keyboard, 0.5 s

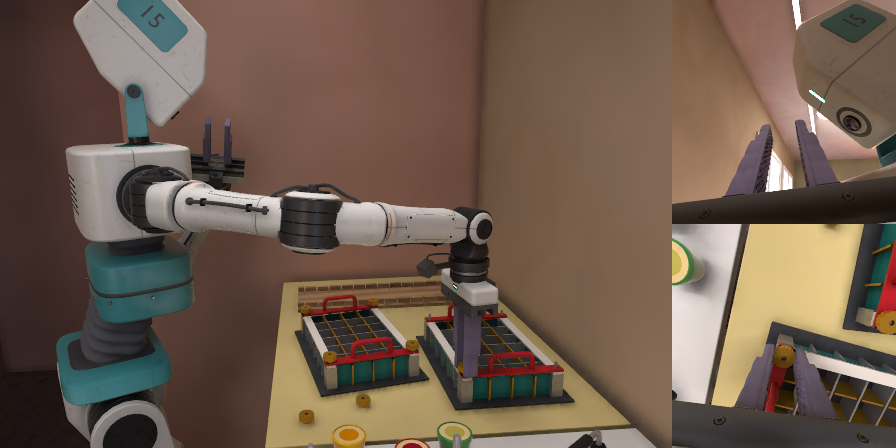R 223 451 852, 0 100 0, -21 0 98, 25. L -261 17 1146, 21 -74 -63, -98 -14 -17, 30. Base. Camera 1347, -1 21 98, 100 3 0

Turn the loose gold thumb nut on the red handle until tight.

R> e23 x8
